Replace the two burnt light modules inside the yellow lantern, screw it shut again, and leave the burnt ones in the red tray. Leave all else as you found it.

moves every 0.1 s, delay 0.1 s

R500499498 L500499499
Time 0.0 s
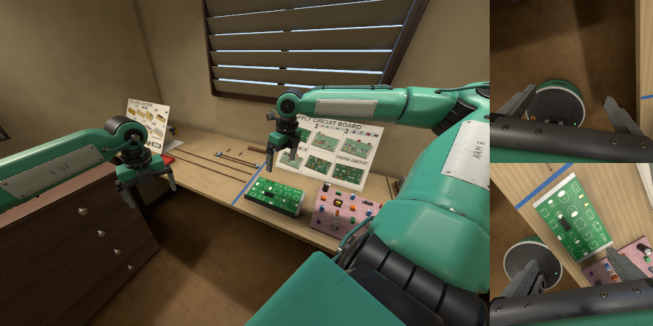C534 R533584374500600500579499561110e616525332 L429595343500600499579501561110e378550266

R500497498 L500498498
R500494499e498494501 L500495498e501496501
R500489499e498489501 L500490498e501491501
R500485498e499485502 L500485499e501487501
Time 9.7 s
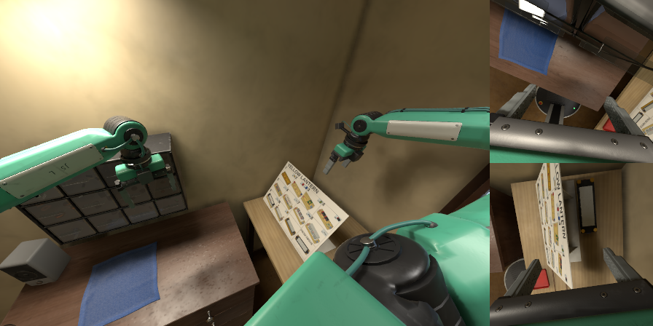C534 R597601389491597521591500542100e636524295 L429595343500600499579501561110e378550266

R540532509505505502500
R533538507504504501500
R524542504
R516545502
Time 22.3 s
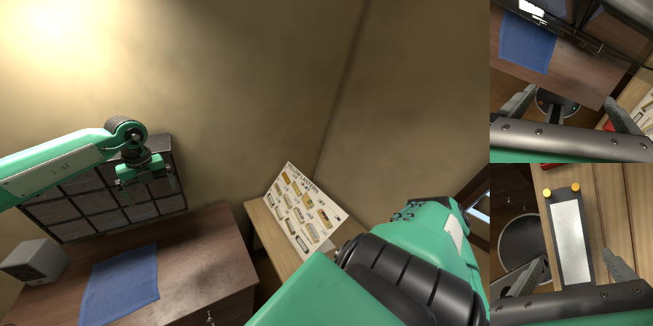C534 R587671256490596527593500536097e628590321 L429595344500600499579501561110e378550266

hold
hold
B499501496
B496502488
B493504480
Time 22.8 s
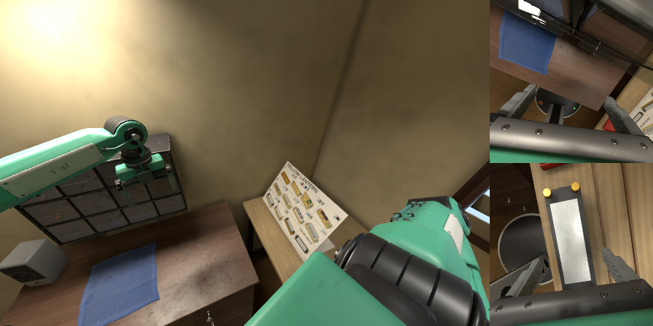C534 R587671256490596527593500536097e628590322 L429595344500600499579501561110e378550265

B491505472
B488507464
B485509456
B483510449
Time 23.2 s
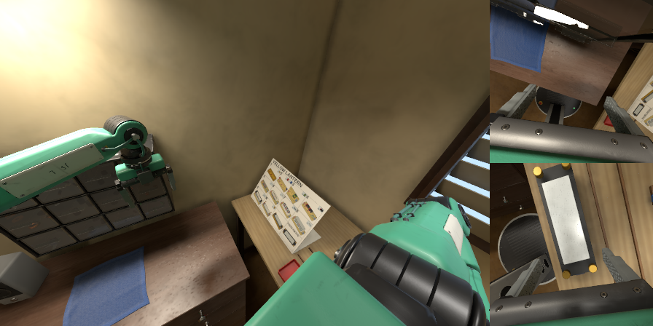C534 R587671256490596527593500536097e626590324 L429595343500600499579501561110e377550264

R500499498 B482511443
B480513437
B478514432
B476515427
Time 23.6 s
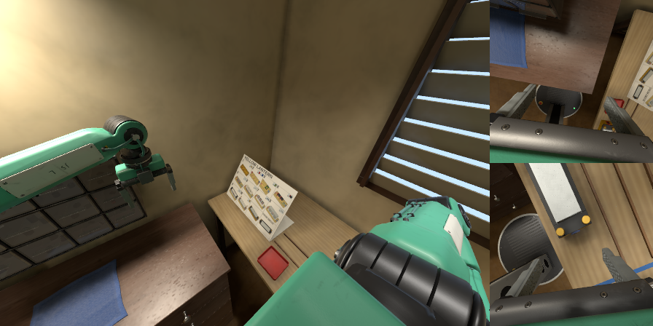C534 R587671256490596527593500537097e625590325 L429595343500600499579501561110e376550264

B475516423
B474516421
B474517419
B474517417
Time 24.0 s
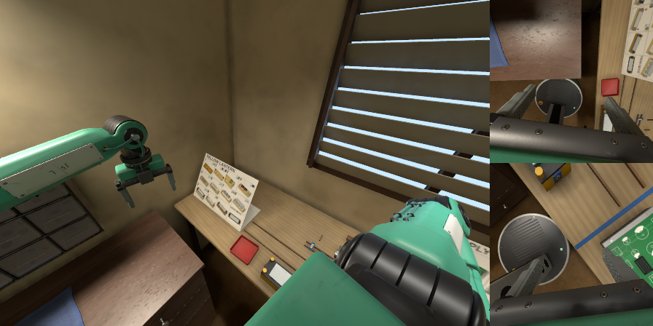C534 R587671256490596527593500537097e624590326 L428595343500600499579501561110e376550263

B474517417
B474517418
B474517420
B475516422
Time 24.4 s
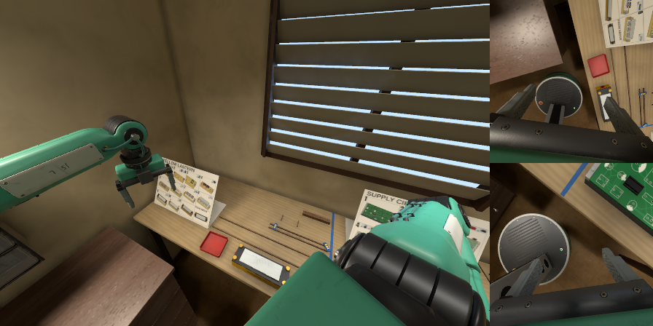C534 R587671256490596527593500536097e624590326 L428595344500600499579501561110e376550264

B476515425
B477514430
B478513435
B481512440
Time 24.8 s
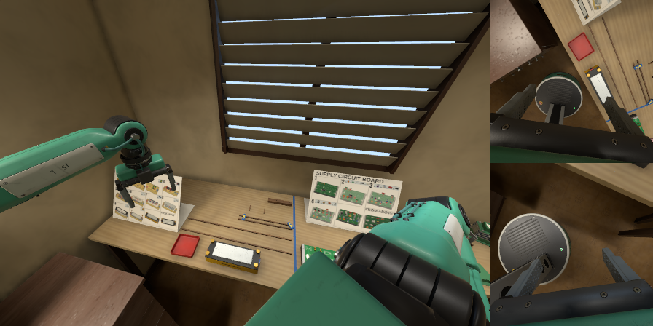C534 R587671256490596527593500537097e625590325 L428595344500600499579501561110e376550264

B483511446
B485510453
B487508461
B489506468
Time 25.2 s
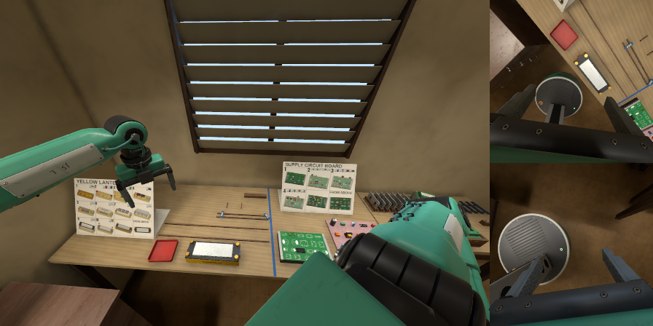C534 R587671256490596527593500537097e626590324 L428595344500600499579501561110e377550265

B492504476
B495503484
hold
hold
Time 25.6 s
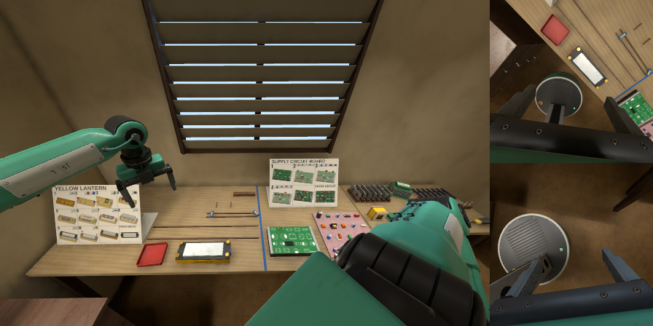C534 R587671257490596527593500537097e627590322 L428595344500600499579501561110e377550266

hold
hold
hold
hold
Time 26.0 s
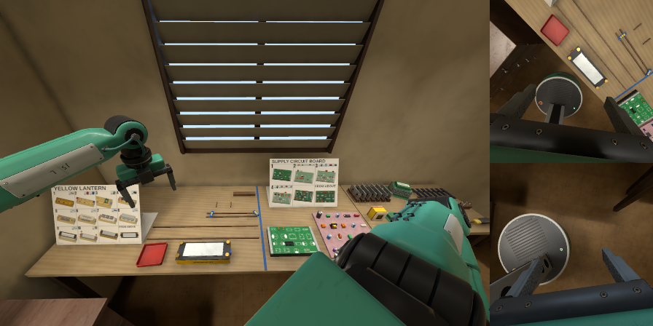C534 R587671256490596527593500536097e628590321 L429595344500600499579501561110e378550266

hold
hold
hold
R498500499500500501500
R495502500500501502500
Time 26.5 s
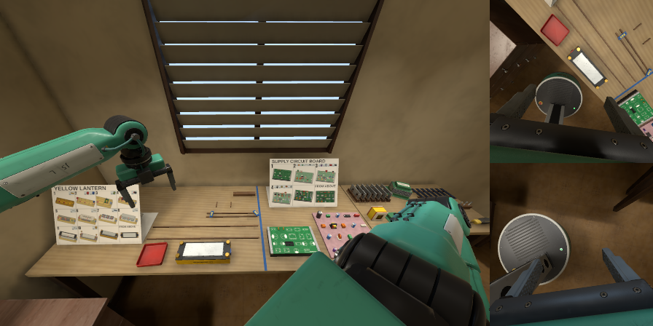C534 R587671256490596527593500536097e628590321 L429595344500600499579501561110e378550266

R490505502499502504500
R486507503498502506500
R482507504498502507500
R477509506498503509500
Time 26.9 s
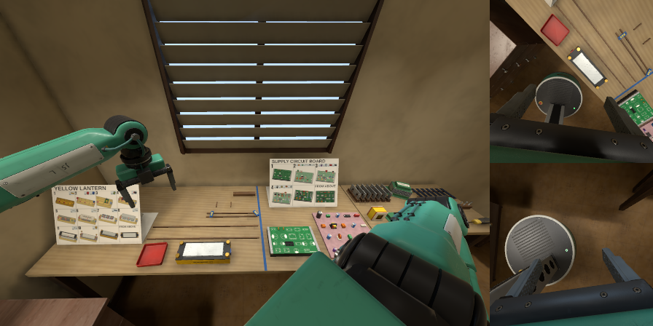C534 R583673258485595526594506534097e628590322 L429595344500600499579501561110e378550266

R472510507497503511500
R468510509495503512500e493500509
R465509510494503513500e492500511
R461509511494503515500e494499510
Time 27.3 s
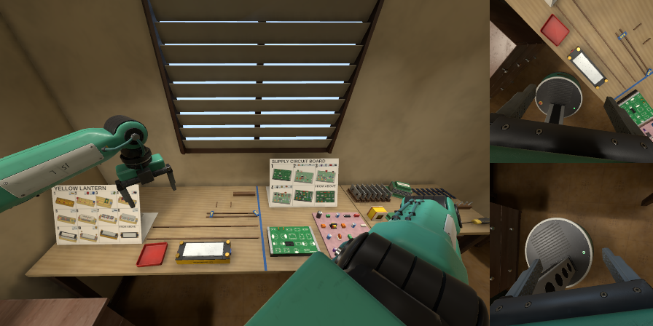C534 R572678261471593522593522529097e626591324 L429595344500600499579501561110e378550266

R458508512494502516500e494499509
R455505514493501516500e493498511
R453502515491500516500e492496513
R452500516490499516500
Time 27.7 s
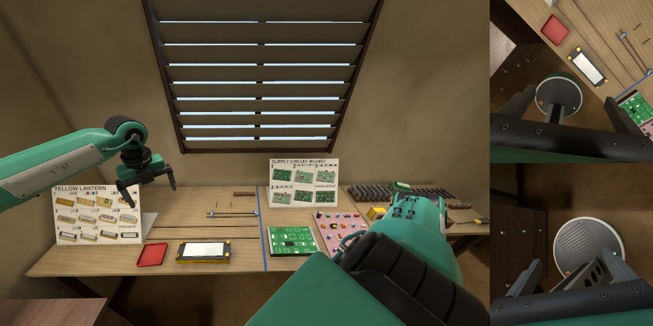C534 R553681267451586515586545523097e623592328 L429595344500600499579501561110e378550266

R451497516490498516500
R452493516490496515500e492495512
R454490516489494514500e490494514
R455487517489493512500e490493514
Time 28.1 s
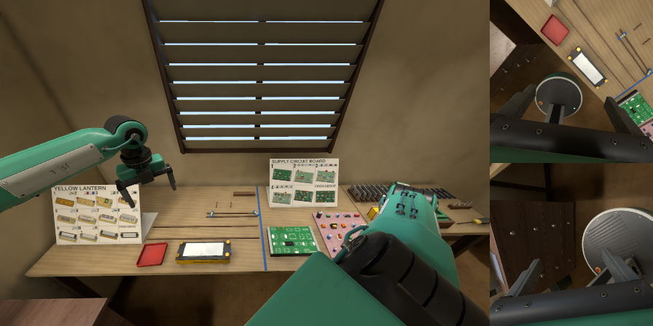C534 R532680274432573501572567517097e619590333 L429595344500600499579501561110e378550266

R458484517489491510500e491492512
R461481516489490509500e491491512
R466480516490489507500e491490513
R470479517491488504500e491489513
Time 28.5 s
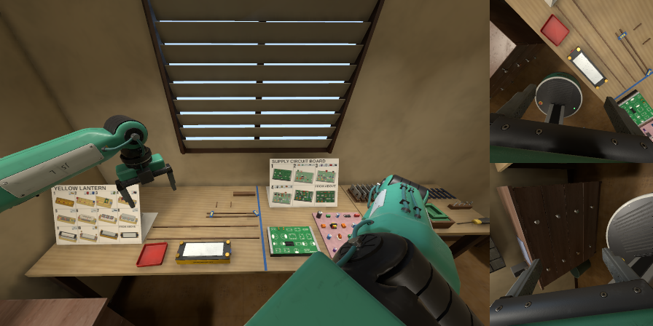C534 R514674282422560480559580512097e615587339 L429595343500600499579501561110e378550266

R474479518493487501500
R477478518495486499500
R480477517498485498500
R483478518500485496500
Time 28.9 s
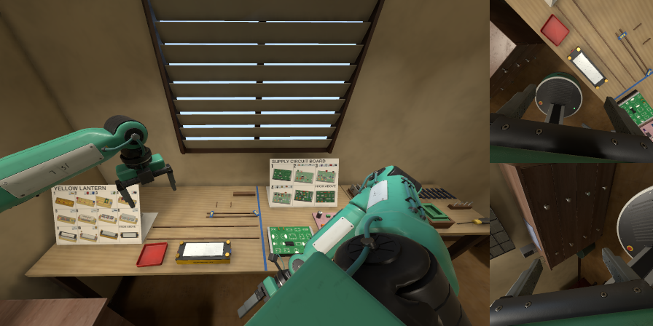C534 R502665291427554459554583513097e611582344 L429595343500600499579501561110e378550266

R487478520502486494500
R490478522503488492500
R494479525505489491500
R497479527507490490500
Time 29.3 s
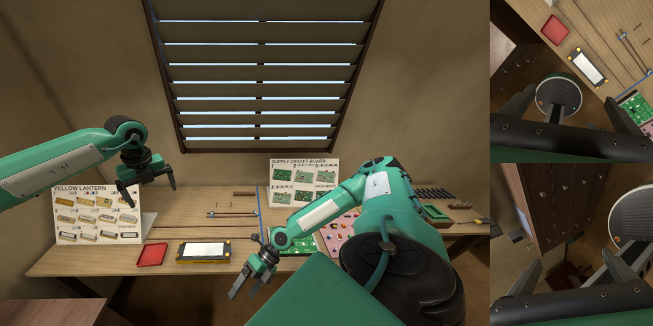C534 R497656300442561446557578526097e607577349 L429595343500600499579501561110e378550266

R499478529509492488500
R500476531510494487500
R502476532510496487500e489482509
R504475533511498488500
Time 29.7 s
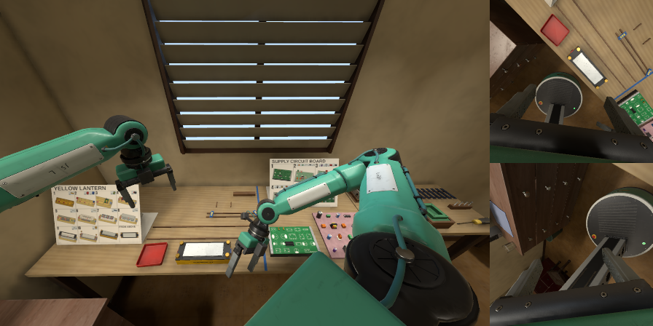C534 R496646313460576448565563542097e603571352 L429595343500600499579501561110e378550266

R505473533512499488500
R506472532513500488500
R506472531513502488500e492482505 Le501500501
R507471529512503489500e494483504
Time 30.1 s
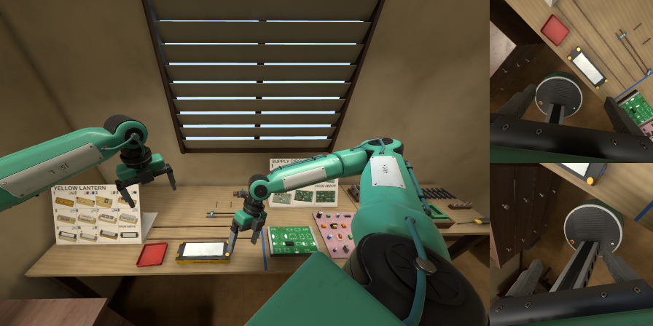C534 R499635328476589462574542552097e601563354 L429594343500600499579501561110e378550266

R507471527512504490500e495484503
R508472525512504491500e496485502
R508473523511504492500e495488502
R507474519510505493500e496489502
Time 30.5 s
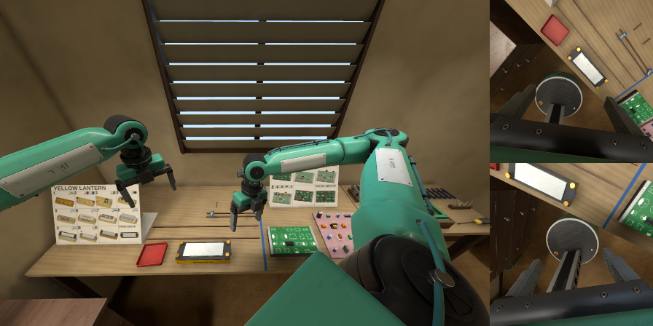C534 R502622341489597480582521553097e600555355 L429594343500600499579501561110e378550265

R506476516509505494500e496488502
R506479513508504495500e497491501
R506482511506504496500e497493500
R505485508505503497500
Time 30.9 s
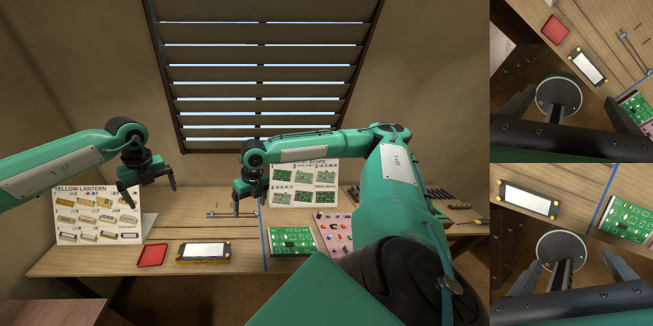C534 R505613349497600494587506549097e599552355 L429595343500600499579501561110e378550266

R503488505504502498500
R502492503503501499500
R501496501502501499500
R500498499
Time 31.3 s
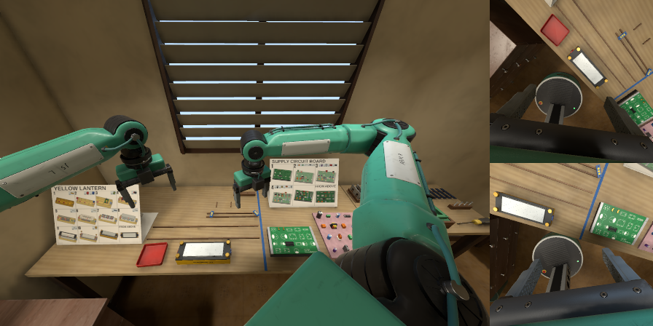C534 R507608352500600499589501546097e599550354 L429595343500600499579501561110e378550265

hold
hold
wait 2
R500499497
hold
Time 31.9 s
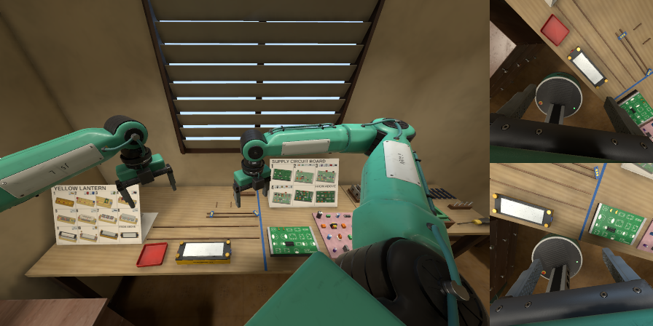C534 R507607352500600500589500546097e599550355 L429595343500600499579501561110e378550265

hold
hold
L500500498
R500503498e499503501 L500503498e501506501
R500508498e499508501 L500507498e501511501
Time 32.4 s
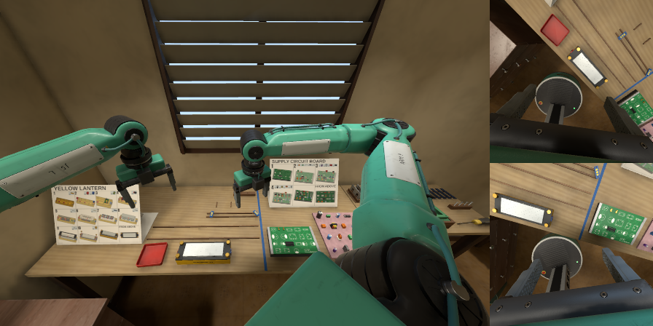C534 R507607352500600500589500546097e599550355 L429595343500600499579501561110e378550265

R500512499e499513501 L500512498e501515501
R500516499e499516501 L500517499e501517501
R500520499e498518501 L499521499e501520501
R500521498e498520501 L499522498e501522501
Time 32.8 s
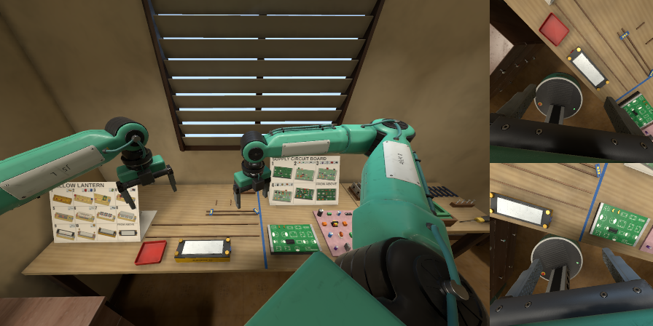C534 R507609352500600500589500546097e599549355 L429596343500600499579501561110e378550266

R499520498e498521501 L500520498e501522501
R500522498e498522501 L500521498e501523501
R500521498e499522501 L500521498e501523501
R500520499e499522501 L500520499e501522501
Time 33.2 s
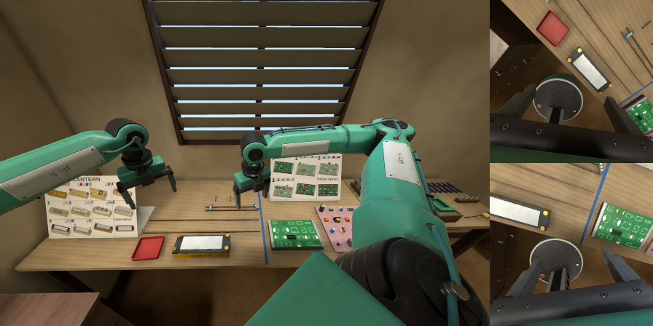C534 R507609352500600500589500546097e599549355 L429597343500600499579501561110e378550266

R500518499e499520501 L500518499e502520502
R500517498e499518501 L500517498e501520501
R500517498e499518501 L500517498e501519501
R500517498e498518501 L500517498e501519501
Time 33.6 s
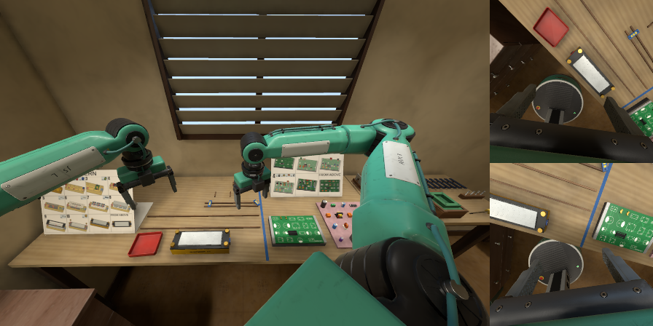C534 R507609352500600500589500546097e599549355 L429597343500600499579501561110e378550266

R500516499e499517501 L500516499e502519501
R499517499e498519501 L500518499e501520501
R499518498e498520501 L499519498e501520501
R500520498e499521501 L499520498e501522501
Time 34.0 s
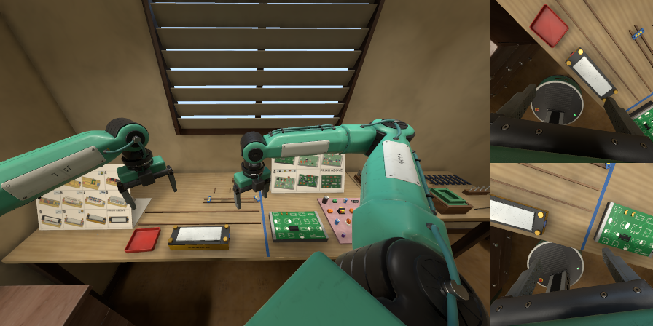C534 R507609352500600500589500546097e599549355 L429597343500600499579501561110e378550266

R500519499e499520501 L500519498e501521501
R500518499e499519501 L500518498e501519501
R500518498e499519501 L500518499e501520501
R500518498e499519501 L500517499e501520501
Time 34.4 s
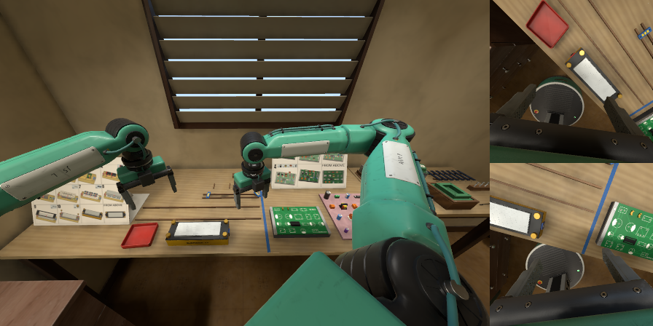C534 R507609352500600500589500546097e599549355 L429597343500600499579501561110e378550266

R500516499e499518500 L500517498e501519501
R500518499e499519500 L500518498e501520501
R500521498e499522501 L500521498e501523501
R500520499e499521501 L500520499e501522501
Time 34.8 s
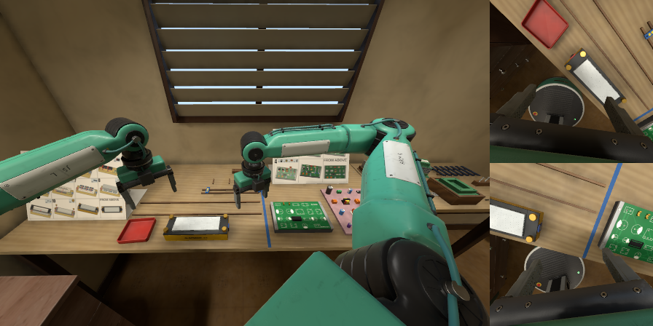C534 R507609352500600500589500546097e599548355 L429596343500600499579501561110e378550266

R500519499e499520501 L500519499e501521501
R500517498e499519501 L500517499e501519501
R500515498e499517501 L500515498e501517501
R499513499e499515501 L500514498e501516501
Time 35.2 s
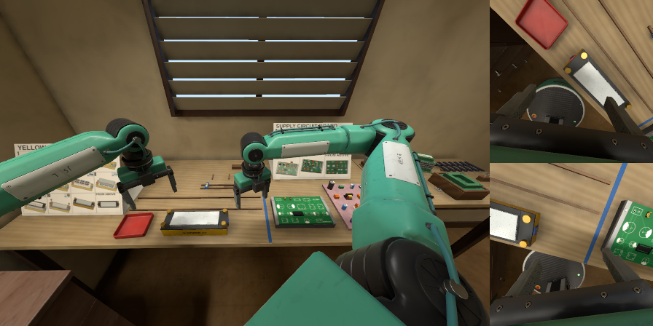C534 R507609352500600500589500546097e599549355 L429597343500600499579501561110e378551266

R499511499e499515500 L499511498e501515501
R500506499e499511500 L499506499e502512502
L500502499e501507501
Le501501501
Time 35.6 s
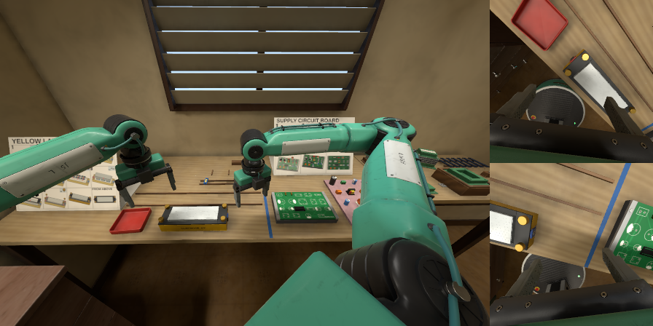C534 R507607352500600500589500546097e599549355 L429594343500600499579501561110e378550266

hold
hold
R498500499500500500460 L499501499500499500460
R493502500500499500460 L499508498500491500460
